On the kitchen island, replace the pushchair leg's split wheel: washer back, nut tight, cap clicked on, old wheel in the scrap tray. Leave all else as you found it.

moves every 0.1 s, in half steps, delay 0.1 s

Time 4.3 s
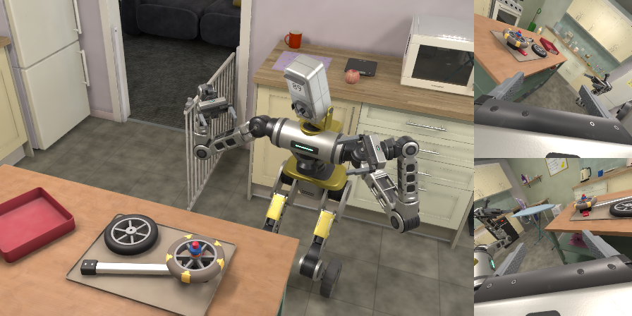C534 R490728643532515406406513470110e470792695 L592715570402518493486459590110e657776564

hold
R500496500 L500496500
R500488500e500488500 L500488500e500488500
R500476500e501476498 L500476500e500476500
R500466500e501466498 L500466500e499466502
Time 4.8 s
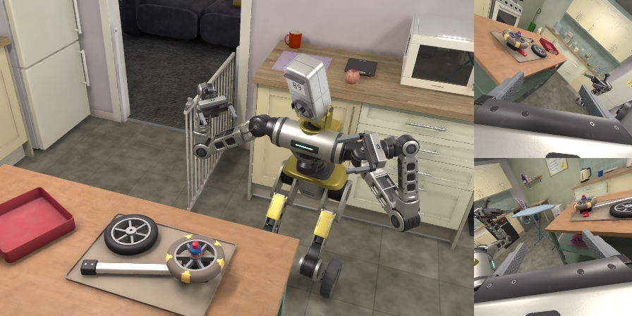C534 R490725643532515406406513470110e470789695 L592712570402518493486459590110e657773564

R500458500e499456502 L500458500e500456500
R500448500e494448506 L500448500e502448497
R500452500e495452504 L500452500e501450498
R500458500e500458500 L500458500e500458500
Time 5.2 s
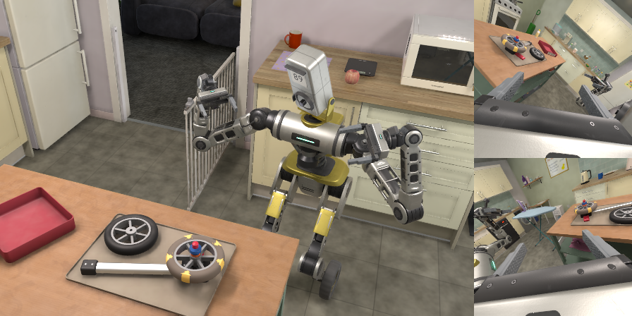C534 R490716643532515406406513470110e469782695 L592703570402518493486460590110e658765563

R500460500e501460498 L500460500e500460500
R500460500e500460500 L500460500e500460500
R500462500e500462500 L500462500e500462500
R500464500e501464498 L500464500e500464500
